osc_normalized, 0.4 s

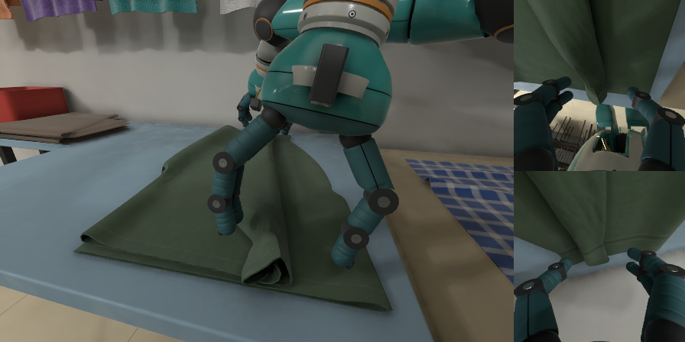R 762 -122 823, 55 -5 -83, 40 89 21, 80, tips 0 -49 146, 12 48 147, -12 48 147. L 347 -62 821, -12 24 -96, -41 -90 -17, 80, tips 0 49 145, 12 -48 147, -12 -47 147. Base. Head -8 23. Camera 187 -14 944, 91 -14 -39, -15 -99 0

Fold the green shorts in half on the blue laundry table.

[-0.008, 0.006, -0.002, -0.029, 0.023, 0.000, -0.28, 0.000, 0.000, 0.000, 0.000, 0.000, 0.000, 0.000, 0.000, 0.000, 0.018, 0.025, 0.000, -0.042, 0.006, 0.000, -0.28, 0.000, 0.000, 0.000, 0.000, 0.000, 0.000, 0.000, 0.000, 0.000, 0.000, 0.000, 0.000, 0.000, 0.000]
